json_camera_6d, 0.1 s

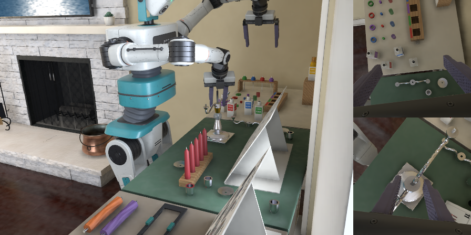R 186 -65 1558, 4 71 71, 100 -5 0, 46. L 414 -358 1667, 21 74 64, 91 10 -41, 128. Base. Camera 1426, -5 -94 -34
{"right": {"position": [0.186, -0.065, 1.558], "rotation": [-0.031, -0.707, 0.707, 0.999, -0.047, -0.003], "gripper": 0.046}, "left": {"position": [0.414, -0.358, 1.667], "rotation": [0.369, -0.668, 0.647, 0.906, 0.102, -0.411], "gripper": 0.128}, "base": [0.000, 0.000, 0.000]}

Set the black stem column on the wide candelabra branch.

{"right": {"position": [0.186, -0.069, 1.554], "rotation": [-0.031, -0.706, 0.708, 0.999, -0.046, -0.003], "gripper": 0.046}, "left": {"position": [0.415, -0.355, 1.667], "rotation": [0.383, -0.666, 0.640, 0.898, 0.108, -0.426], "gripper": 0.128}, "base": [0.000, 0.000, 0.000]}
